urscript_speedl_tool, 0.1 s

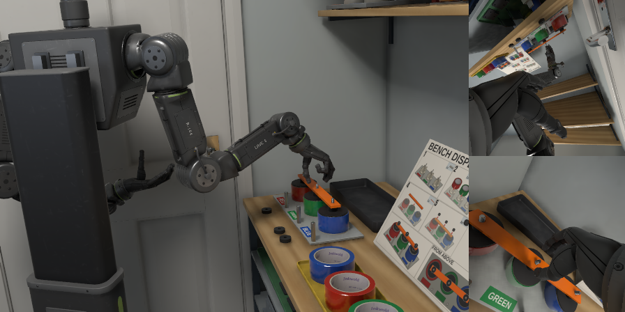R 210 491 1465, 0 100 0, 98 0 19, 37, tips 13 14 105, 20 64 106, 5 64 105, -8 34 56, -18 33 50. L -256 403 1473, 46 -88 16, -88 -41 25, 81, tips 13 10 103, 18 -89 104, 3 -90 105, -11 -90 102, -24 -88 86. Base. Camera 607, -2 27 96, 100 7 0

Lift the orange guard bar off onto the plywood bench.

speedl(in_tool([0.000, 0.001, 0.060, 0.00, 0.00, 0.00]), a=5) # right
rq_move(141) # right
set_thumb([0.000, 0.000, 0.000]) # right
set_index([0.000, 0.000, 0.000]) # right
set_middle([0.000, 0.000, 0.000]) # right
set_ring([0.000, 0.000, 0.000]) # right
set_little([0.000, 0.000, 0.000]) # right
speedl(in_tool([0.000, 0.000, 0.000, 0.00, 0.00, 0.00]), a=5) # left
rq_move(0) # left
set_thumb([0.000, 0.000, 0.000]) # left
set_index([0.000, 0.000, 0.000]) # left
set_middle([0.000, 0.000, 0.000]) # left
set_ring([0.000, 0.000, 0.000]) # left
set_little([0.000, 0.000, 0.000]) # left
set_base([0.000, 0.000, 0.00])
